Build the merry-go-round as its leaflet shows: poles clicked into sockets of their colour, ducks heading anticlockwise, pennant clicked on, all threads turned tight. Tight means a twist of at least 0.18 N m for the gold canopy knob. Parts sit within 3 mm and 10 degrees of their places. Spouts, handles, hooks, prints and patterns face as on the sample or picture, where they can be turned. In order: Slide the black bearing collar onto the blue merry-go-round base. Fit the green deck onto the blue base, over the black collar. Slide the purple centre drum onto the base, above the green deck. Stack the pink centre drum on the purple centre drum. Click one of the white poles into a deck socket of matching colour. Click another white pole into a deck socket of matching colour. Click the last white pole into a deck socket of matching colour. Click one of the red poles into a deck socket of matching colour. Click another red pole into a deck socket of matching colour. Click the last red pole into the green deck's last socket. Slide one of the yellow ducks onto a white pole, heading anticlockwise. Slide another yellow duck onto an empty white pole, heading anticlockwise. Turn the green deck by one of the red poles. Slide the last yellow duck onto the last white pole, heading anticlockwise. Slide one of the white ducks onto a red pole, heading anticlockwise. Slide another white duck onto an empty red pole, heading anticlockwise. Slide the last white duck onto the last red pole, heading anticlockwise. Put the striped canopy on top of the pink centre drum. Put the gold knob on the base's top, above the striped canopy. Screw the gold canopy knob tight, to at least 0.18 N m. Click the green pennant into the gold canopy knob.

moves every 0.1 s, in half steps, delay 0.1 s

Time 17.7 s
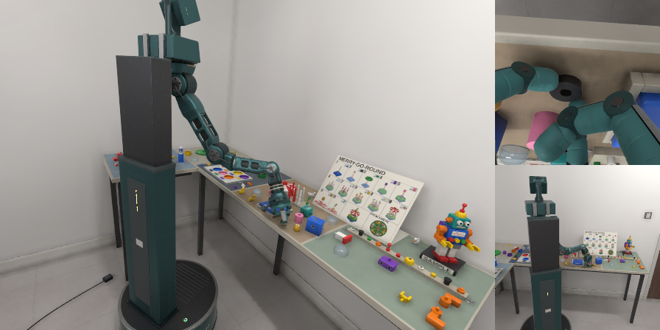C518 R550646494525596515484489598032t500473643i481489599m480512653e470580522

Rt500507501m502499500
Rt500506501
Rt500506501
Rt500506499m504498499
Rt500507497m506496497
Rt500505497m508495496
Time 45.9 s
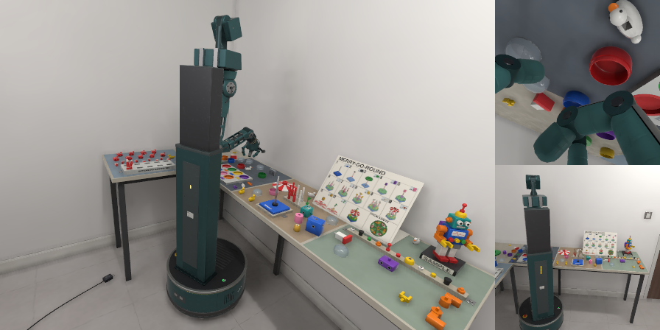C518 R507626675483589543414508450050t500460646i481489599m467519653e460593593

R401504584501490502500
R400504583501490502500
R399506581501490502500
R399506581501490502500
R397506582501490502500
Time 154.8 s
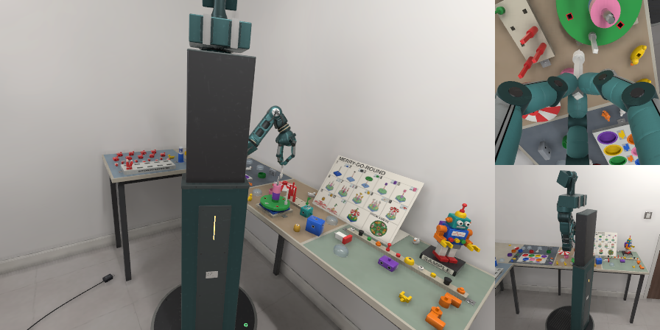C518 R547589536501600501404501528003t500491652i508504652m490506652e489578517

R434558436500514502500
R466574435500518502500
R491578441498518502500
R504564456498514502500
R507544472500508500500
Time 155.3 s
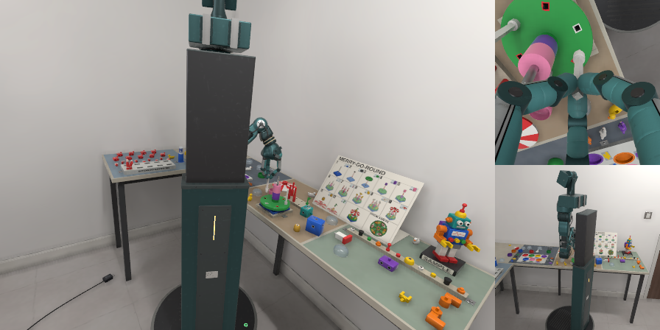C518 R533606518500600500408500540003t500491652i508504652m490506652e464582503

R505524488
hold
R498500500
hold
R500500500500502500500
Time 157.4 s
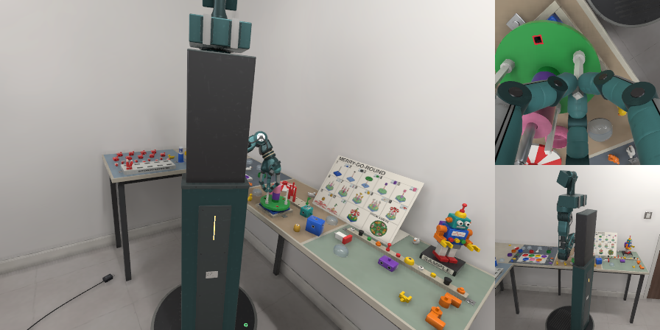C518 R534618515503600503417501555004t500491653i508505652m490506653e459582501

Rt500498500i501501500m499501500
Rt500498500i502501500m498501500
R500498500t500493500i505503500m495503500
R500488500500500502500i506503500
R500476502498500502500m497502500
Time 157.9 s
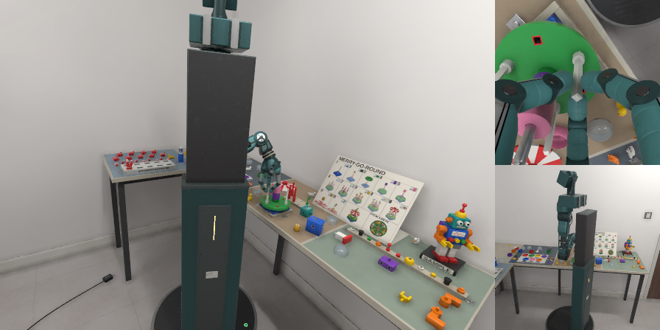C518 R534617515502600503417500555016t500484653i513507652m485509653e460582501

R500470502496500504500t500498500
R500474502
R500484502
hold
hold
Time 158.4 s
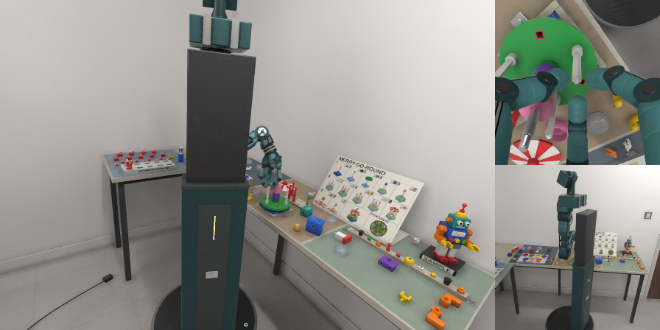C518 R534611516501600501417500555020t500482653i515509652m484509653e463582502

hold
R502502500t500505500i496498500m505497500
R502504500
Rt500505500i496498500m505497500
Rt500505500i496497500m506497499
Rt500505500i496497500m505497500
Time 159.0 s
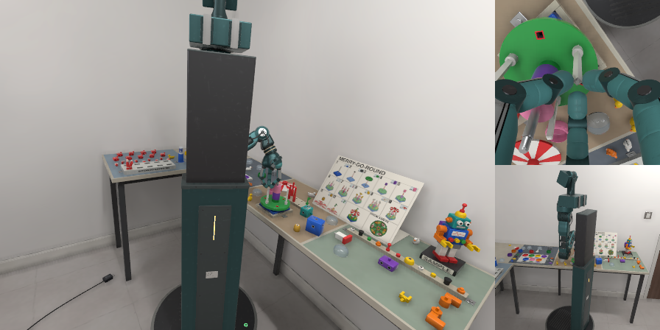C518 R534612516500600501417500555010t500487653i512507653m488507653e463582502

R500502500t500505500i495497500m505497500
R500508500498498502500t500505500i495497500m505497500
R500514500t500505500i495497500
R500516500t500504498i496497497m505497497
R496518498t500506496i492495494m509495494
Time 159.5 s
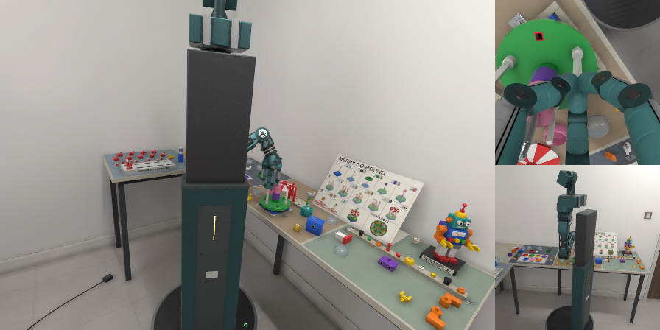C518 R534614516500600500416500554000t500493654i508504654m493504654e463582502

R494524497
R494526497m507496496
R494528497m508495496
R496528498
R496528500
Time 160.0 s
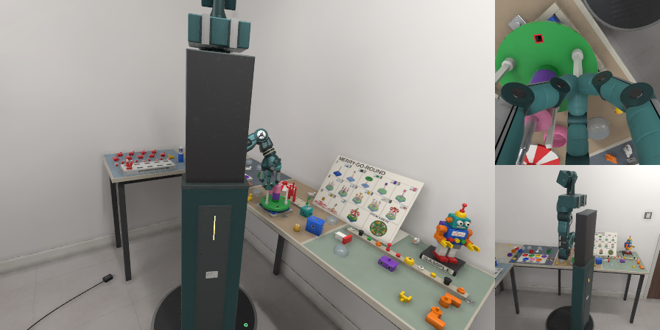C518 R533615515502600500416501554000t500493652i507504652m493504652e462582502

hold
hold
R498510502t500503499i496498498m504498498
R502494504t500501500i499500500m501500500
R504494504t500499500i501501500m499500500
Rt500498500i501501500m498501500
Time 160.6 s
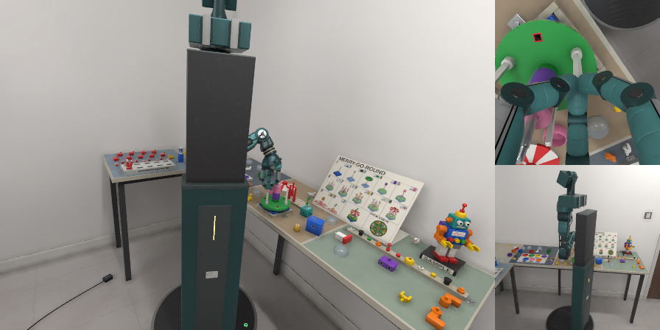C518 R534614516500600500416500554000t500492652i508505652m493504652e463582502

Rt500494500i505503500m495503500
Rt500492500i506503500m493504500
hold
hold
R502500500
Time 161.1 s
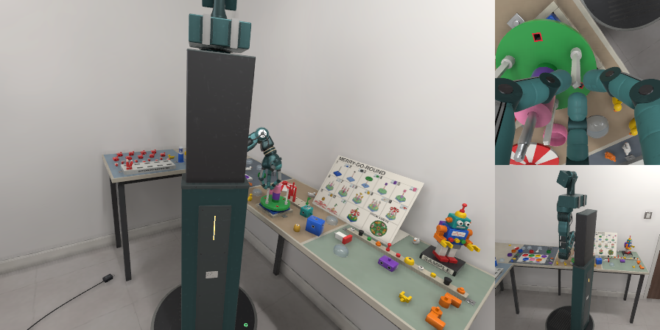C518 R534614516500600500416500554014t500484652i513508652m487508652e463582502

Rt500499500
hold
R500498498
hold
R502500500
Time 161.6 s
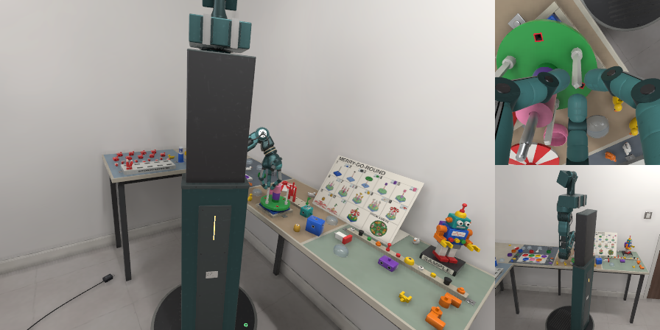C518 R534613515500600500416500554016t500483652i514508652m486508652e463582502

hold
hold
R498488500
R498478500
R500484500
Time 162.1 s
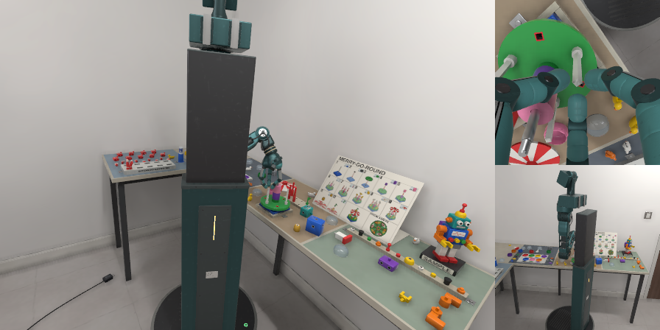C518 R534612515500600500416500554016t500483652i514508652m486508652e464582503

hold
hold
R500498500
R500490500e502490500
R500474500e500474500
R500460500e502462500
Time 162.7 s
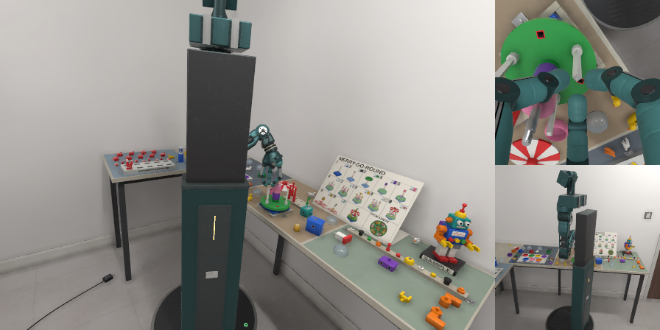C518 R534609515500600500416500554016t500483652i514508652m486508652e465582503

R500452500e504458502
R500452500e504458502
R500458500e502458500
R500472500e494458497
hold
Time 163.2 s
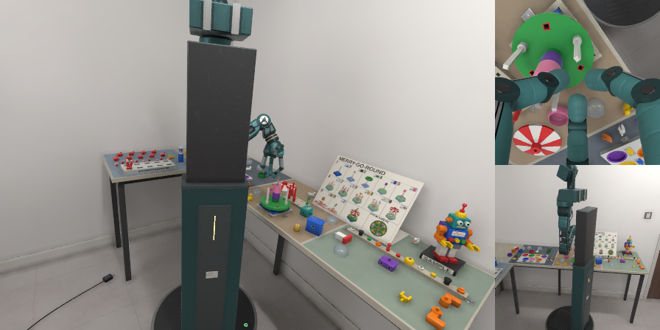C518 R534597515500600500416500554016t500483652i514508652m486508652e465571503

hold
hold
hold
R500498500
R504498504500502500500
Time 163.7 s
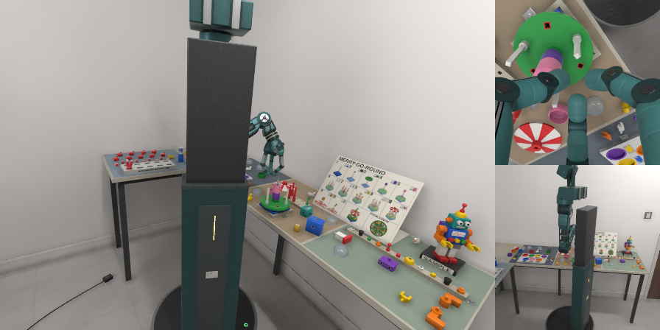C518 R534596515500600500416500554016t500483652i514508652m486508652e465568503

R519496516500506500500
R537494530500510500500
R558492546500516500500
R575496557500520500500
R583514560500522500500
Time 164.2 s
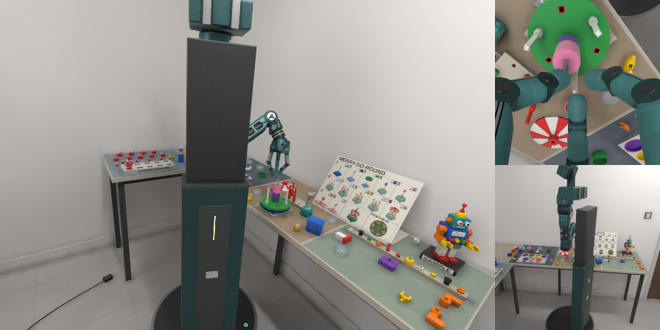C518 R544595523500600500422500562016t500483652i514508652m486508652e475567507

R583536558500522500500
R578558551500522498500
R572570547500520498500
R564574542500518498500
R557568537502516498500
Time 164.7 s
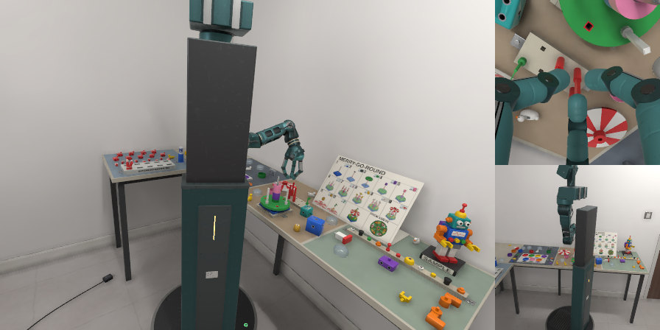C518 R565608538499600499436500577016t500483652i514508652m486508652e495561519

R544552528502514498500
R528536519
R511518509500504498500
hold
hold
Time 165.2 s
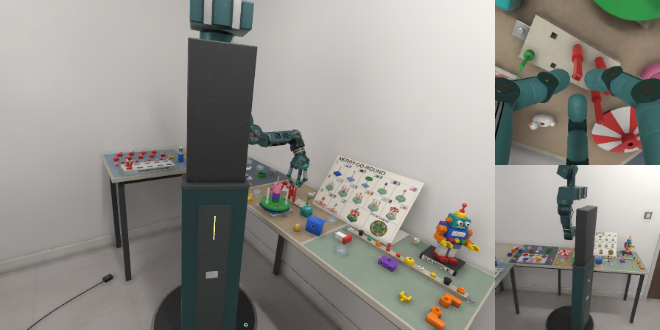C518 R573619543500600500443500582016t500483652i514508652m486508652e506555526

hold
hold
R502504500
R502516500
R502528500
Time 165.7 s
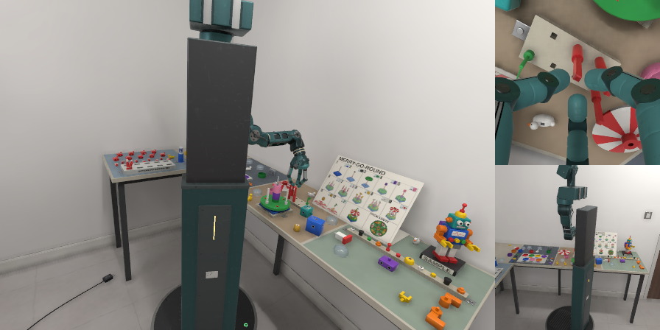C518 R573619543500600500443500582016t500483652i514508652m486508652e506555526

R500530500
R500524500
R500514500
hold
hold
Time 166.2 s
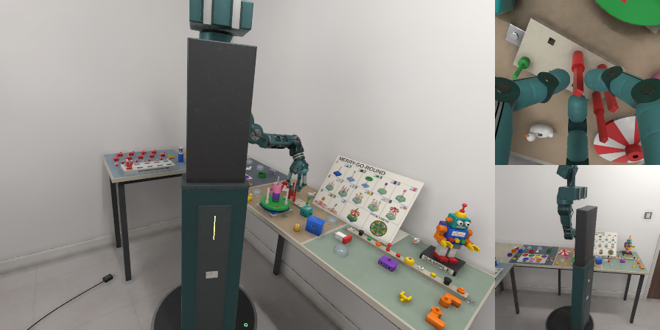C518 R574625543500600500443500582016t500483652i514508652m486508652e507554526

hold
R500502500t500505500i496498500m503498500
hold
Rt500505500i496498500m503498500
Rt500505500i496497500m504498500
Rt500505500i496497500
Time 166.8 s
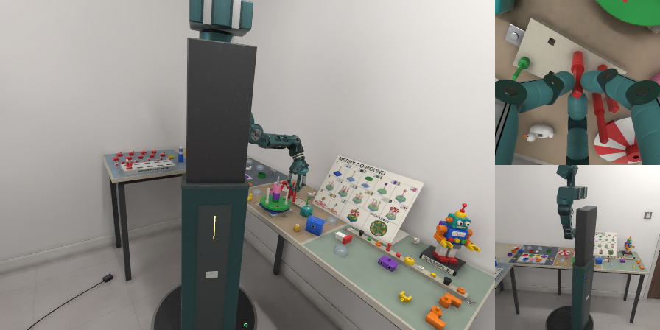C518 R574626543500600500443500582008t500488652i511506653m489507652e507554526

Rt500501500i498499500m501499500
Rt500503498i495497497m505497497
R500498500t500507496i489494493m510494494
R500480500t500511493i486492490m514492491
R496456498t500510494i487493491
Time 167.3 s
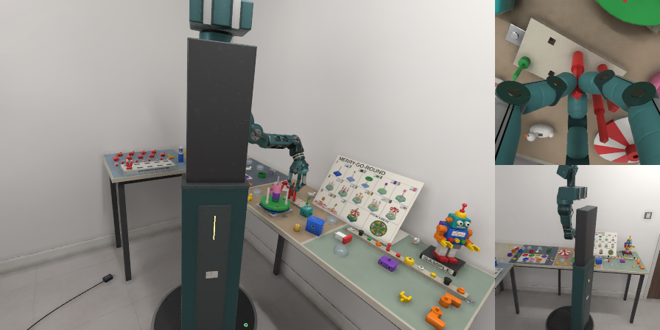C518 R574625543500600500443500582004t500490652i509505652m490506652e507554526

R483440488t500509495i488493492
R464434475
R444446459500502502500
R428464449
R436488454
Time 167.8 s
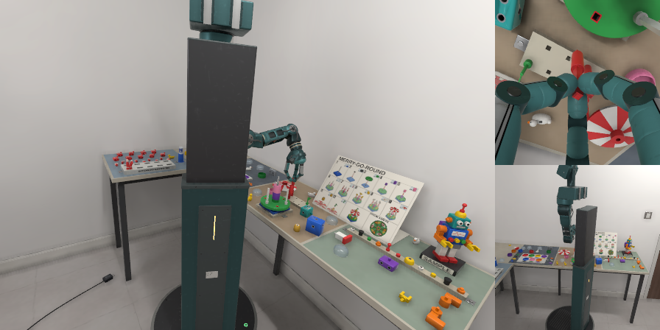C518 R565610537500600500443500582003t500491651i508505652m490506652e499559521

R455506468
R479510484
hold
hold
R500500500
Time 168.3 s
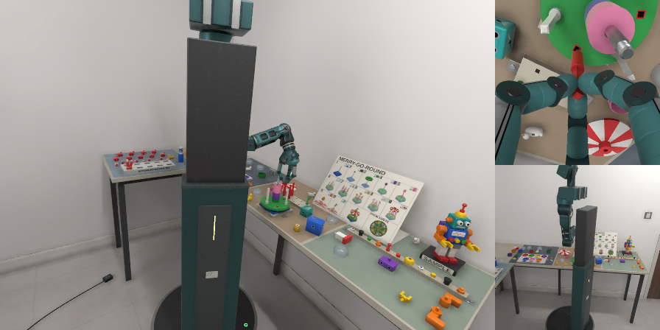C518 R557610531500600500443500583003t500491651i508505652m490506652e489564516

R498502500502498500500
R498512498504492498500
R500522496508486497500
R500524498506488497500
R500520500
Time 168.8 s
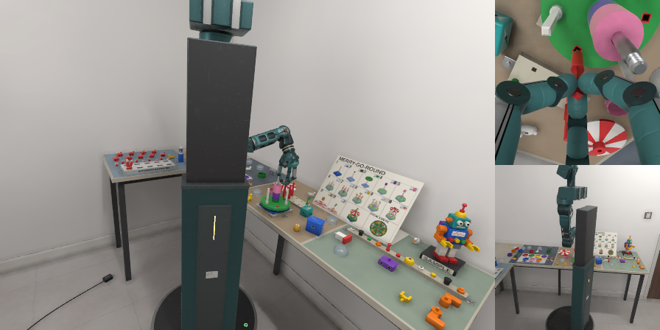C518 R557614531501600504437497578003t500491651i508505652m490506652e486565513

R500516500
R500514500
R500510500
hold
hold
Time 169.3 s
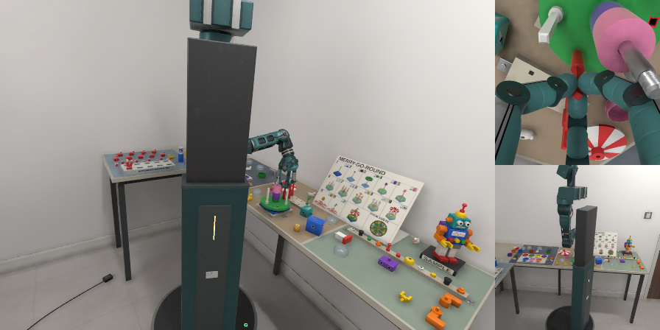C518 R557617531501600504437498578003t500491651i508505652m490506652e486565513

hold
R500500500t500504498i494497497m507496496
R500502500t500501500i499500500m501500500
Rt500499500i501500500m499500500
Rt500498500i501501500m499501500
Rt500498499i502501499m498501499
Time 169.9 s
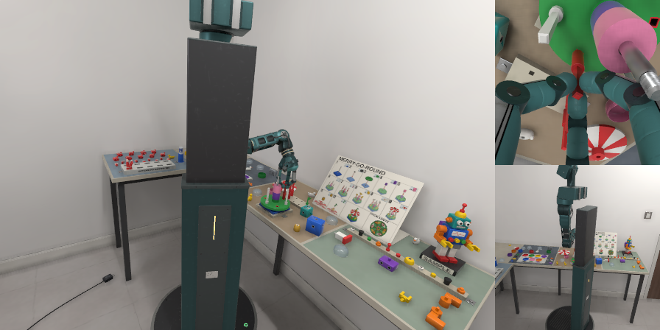C518 R557617531501600504437498578006t500490652i510506652m489506652e486565513

Rt500497499i502501499m498501499
R500488500498500502500t500494500i505503500m495503500
R500476502496500502500m496502501
R502470504494500501500t500496501
R502474504t500498501
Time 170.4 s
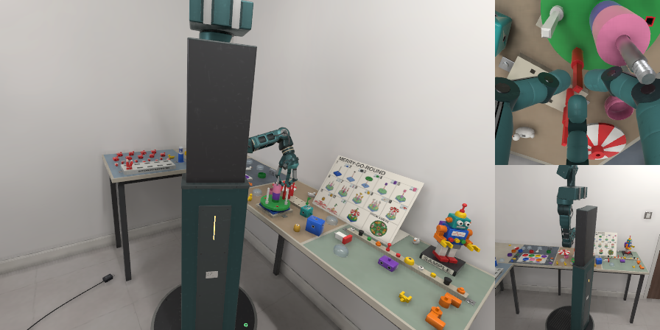C518 R557614531501600502437499578017t500483652i514508652m485509652e487565514

R500484502498500502500
hold
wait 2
R500502500t500505500i496498500m504498500
hold
R500502500t500505500m504497500
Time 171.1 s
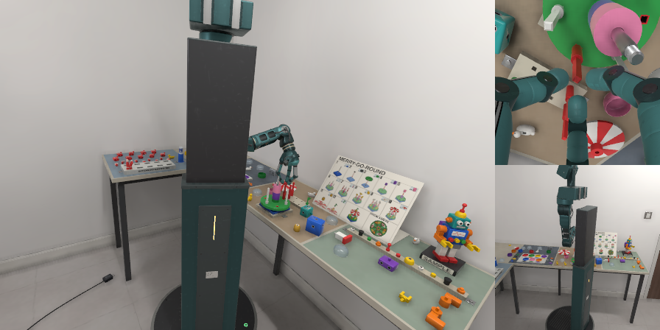C518 R557611531500600500437499578018t500483653i515509652m485509653e488564515

Rt500505500i496498500m505497500
Rt500505500i496498500
R500502500t500505500i496498500m505497500
R500508500498500498500t500505500i496498500m505497500
R502514500t500504500i496498500m505497500
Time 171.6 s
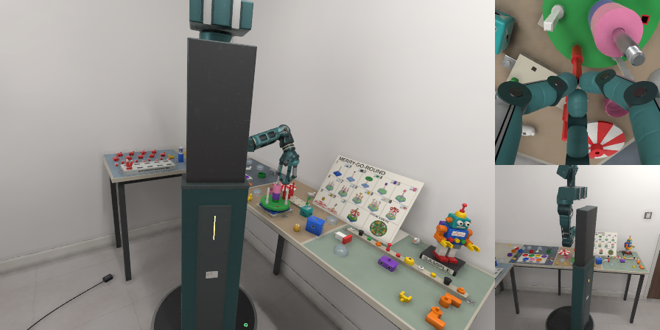C518 R557612531500600500437499578003t500491653i509505652m491505653e488564515

R502518500i495497500
R502518500t500507496i492496495m509495494
R502522500
R500526502
R498528502
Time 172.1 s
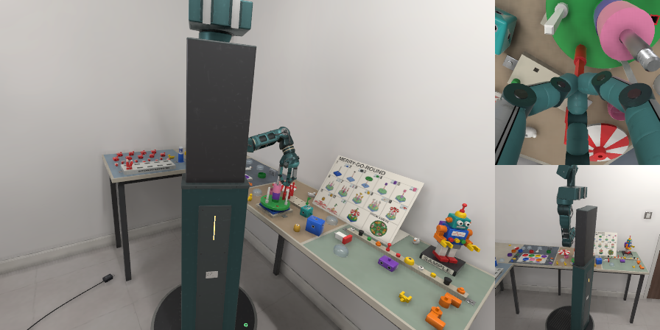C518 R558614531502600500437501578000t500493653i507504652m493504653e488564515

R498528500
R498526500
hold
hold
R496528500
R496530500
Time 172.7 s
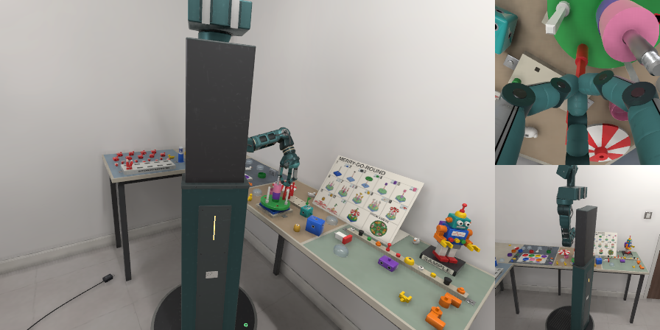C518 R559615532502600500437501578000t500494652i508504651m493504652e489564515

hold
hold
R492510497t500503499i496498499m504497498
R488494497t500499500i499500500m501500500
R494494497i501500500m499501500
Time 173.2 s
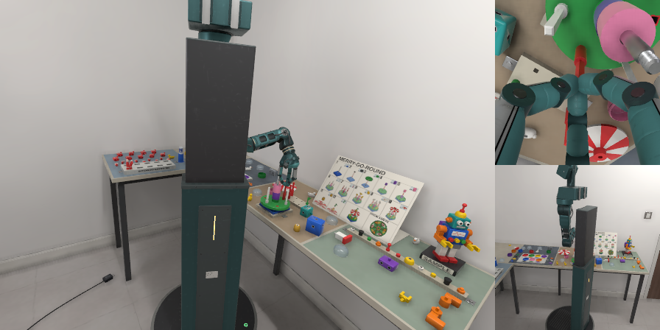C518 R558614531501600500437501578000t500493652i508504652m492504652e488564515

Rt500499500i502501500m499501500
Rt500498500i502501500m498501500
R496498500t500497500i503502500m497501500
Rt500492500i506503500m494504500
Rm495503500
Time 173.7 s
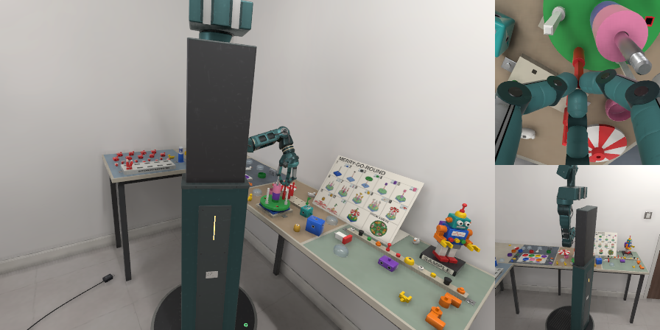C518 R557614531500600500437501578006t500490652i510506652m490506653e488564515

Ri503502501
Rt500498500
R500488500
R500466500
R505460509500494500500
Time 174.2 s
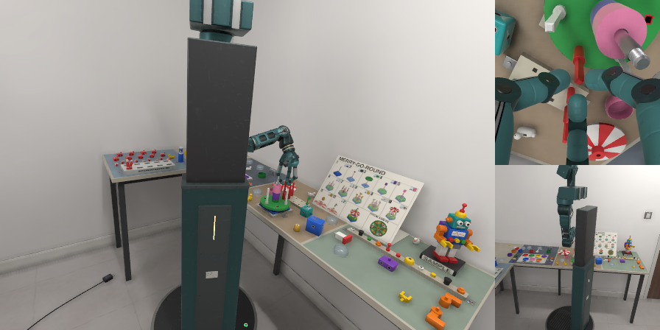C518 R557612531500600500437501578017t500484652i514508652m485508653e488564515

R512474521500484500500
R521498538500476500500
R529522553500466502500
R534538561502460502500
R534544561502460500500
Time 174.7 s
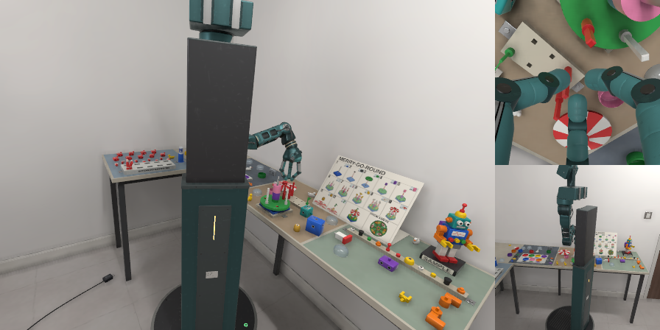C518 R562610541500600499422500562017t500483652i514508652m485508653e491563518

R527540551502466498500
R519530538502474498500
R512516523500486498500
R505506509500494498500
hold
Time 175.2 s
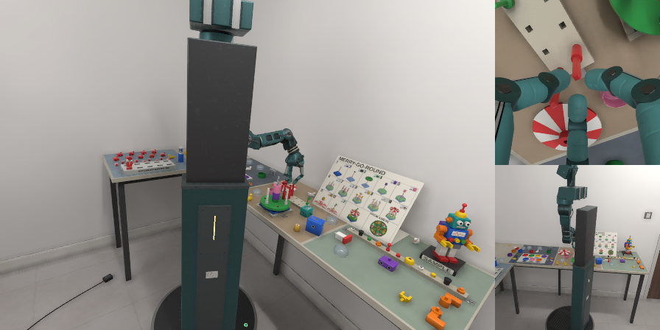C518 R568618551500600500409500542017t500483652i514508652m485509653e496560523

hold
hold
hold
R500518500500500502500
R498534502
R500532502
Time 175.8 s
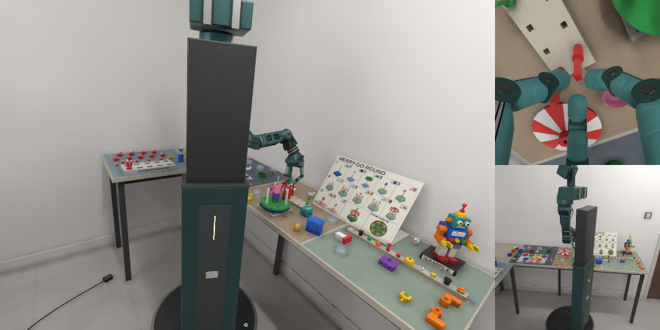C518 R568620551500600500409500542017t500483652i514508652m485509653e496560523

R500524500
R500514500
hold
hold
hold
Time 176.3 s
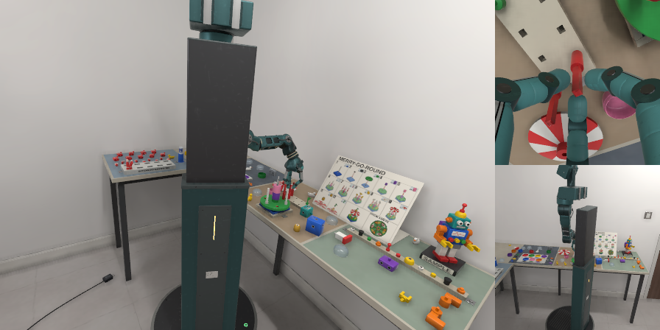C518 R568625551499600500409499542017t500483652i514508652m485509653e497560523

Rt500505500i496497500m505497500
R500502500
Rt500505500i495497500
Rt500505500i495497500m505497500
R500500500t500505500i495497500m505497500
Rt500502499i497498498m504498498
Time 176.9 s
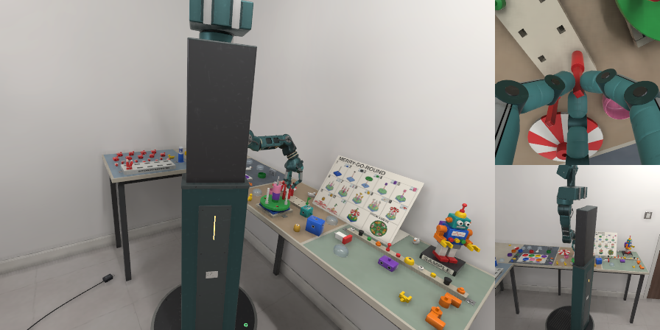C518 R568626551499600500409499542007t500489653i510506653m490506653e497560523

Rt500506496i491495494m509495494
R498498500t500510493i487492490m514492490
R500480500t500511494i486492491
R498458498500498500500i487493492
R489438489500494500500t500510495
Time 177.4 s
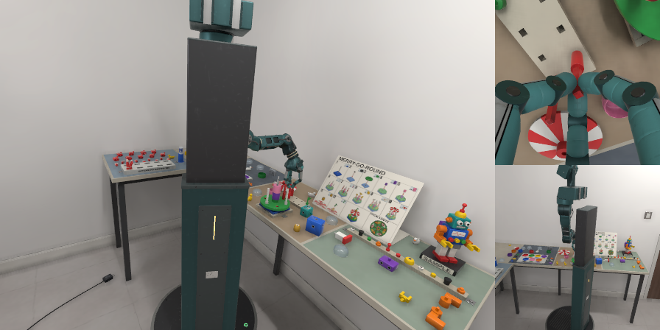C518 R568623551500600500409500542003t500490652i508505652m491505652e496560523

R478424478500490500500
R463414464500484500500
R452410455500480500500
R444412453500478500500
R438420452500478502500
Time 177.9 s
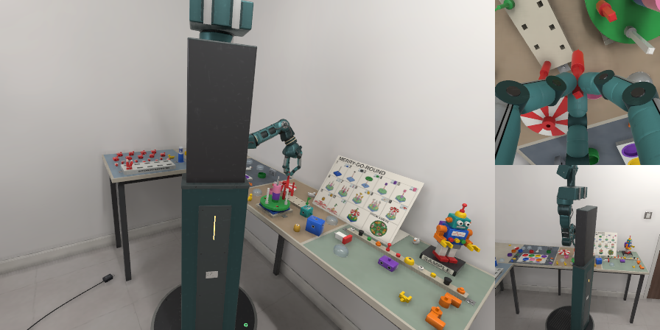C518 R561603544500600500405500531003t500490652i508505652m491505652e489564517

R428440453498478502500
R421466459498476502500
R425508469500476502500
R434548478500478502500
R452576481500478500500
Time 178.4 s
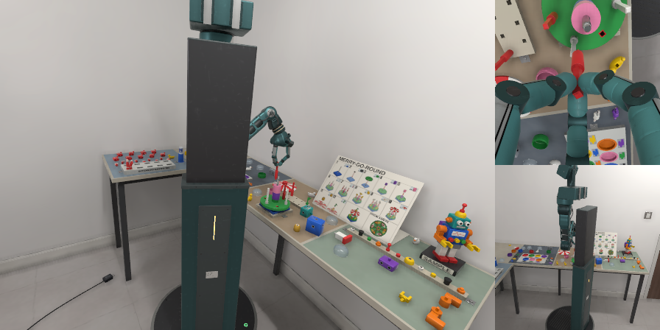C518 R541591533500600500400500510003t500490652i508505652m491505652e474567508

R469586485500480500500
R481572490500486502500
R489548493500490500500
R496524496
R498508498500498500500
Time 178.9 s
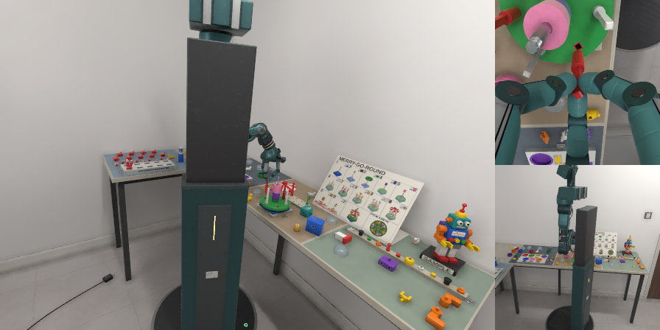C518 R533609529500600500400500494003t500490652i508505652m491505652e458567499

hold
hold
R502510500504502500500
R502522502506504503500
R502524502
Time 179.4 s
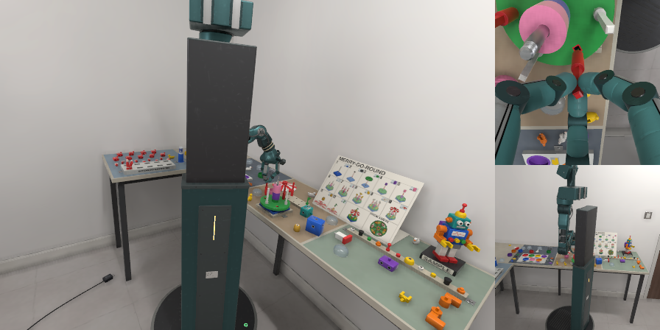C518 R533612529499600502400500494003t500490652i508505652m491505652e457567499

R502520500
R500518500
R498514500
R500508500
Ri489493493m513491491
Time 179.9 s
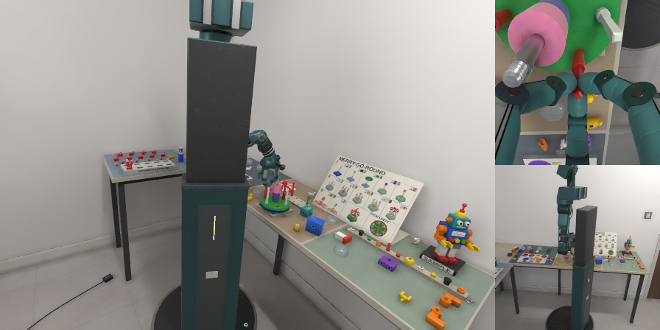C518 R533617529499600502400499494003t500490652i508505652m491505652e457567499

R500500500
Ri489493493m513491492
Ri488492493m513491492
Ri488492493m513491492
Ri489492493m513491491
R498500500i488492493m513491491
Ri489492492m513491491
Ri489492492m513491491
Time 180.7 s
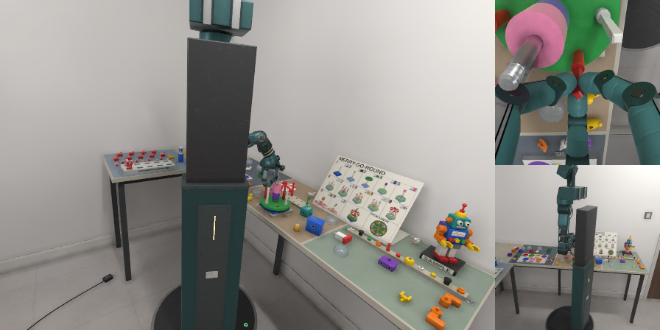C518 R533617529499600502400499494003t500490652i508505652m491505652e457567499

Ri488492493m513491492
Ri489492493m513491492
Rt500505498i494496497m506495496
R500502500t500499500i499500500m501500500
Ri501500500m499500500
Rt500498500i501501500m499501500
Ri502501499m498501499
Rt500497499i502501499m498501499
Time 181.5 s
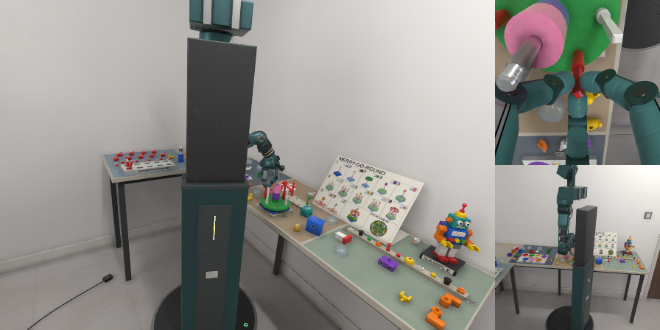C518 R533617529499600502400499494008t500488652i510506653m489506653e457567499

R500494500t500495500i505503500m495503500
R500482500498498500500t500495500
R500474500496498500500
R500472500496500498500
R500480500i501501500
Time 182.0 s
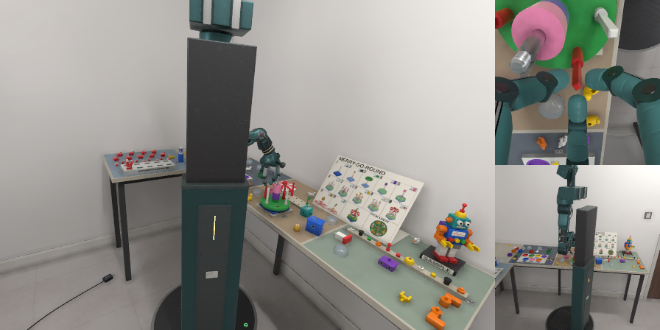C518 R533613529500600500400500494019t500482652i515509652m484509653e457567499

R498490500
hold
R500500500
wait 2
R500502500t500502500i498499500m503498500
R500504500t500505500i496498500m505497500
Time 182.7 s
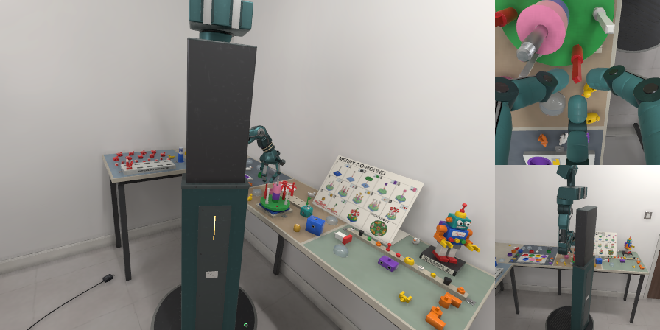C518 R533611529500600500400500494020t500482652i516509652m484509653e457567499

hold
Rt500505500i496498500m505497500
Rt500505500i496498500m505497500
R500502500i496498500m505497499
R500508500t500505500i496497500m505497499
